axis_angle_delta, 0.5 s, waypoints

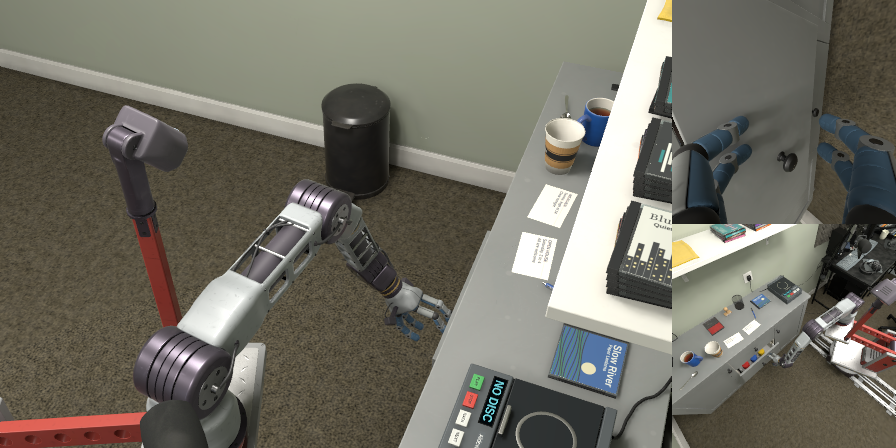R 781 493 126, 64 -18 -75, -69 29 -66, 78, tips 19 -46 146, 18 47 147, -18 48 146, -18 -47 146. Camera 629 -791 1724, -4 72 -69, 100 3 -3

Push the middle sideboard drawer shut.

position: 5.2 -2.3 0.0; rotation: 0.57 0.64 0.51 0.1; gripper: 8.5; thumb: 0.1 -0.7 0.0; index: 0.0 0.0 0.0; middle: 0.0 0.0 0.0; ring: 0.0 -0.1 0.0
